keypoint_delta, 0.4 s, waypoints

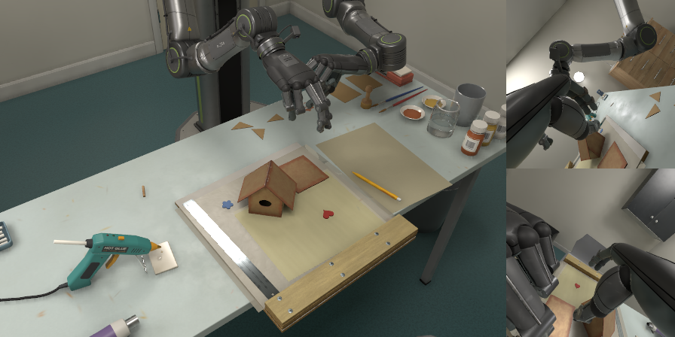R 123 637 861, 19 94 -30, 52 -35 -77, 99, tips 18 -3 148, 28 114 149, 7 114 149, -12 48 79, -26 47 71. L 131 663 982, -57 70 -42, 77 64 2, 20, tips 18 -37 148, 28 -75 149, 7 -75 149, -12 -48 78, -26 -46 71. Camera 1557, 0 68 74, 100 0 0

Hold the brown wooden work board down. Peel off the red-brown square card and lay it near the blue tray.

R500579500t500500500m500500500r500500500l501500500 L500580500503502500496496500t500500500i500500501m500500500r500500500l500500500
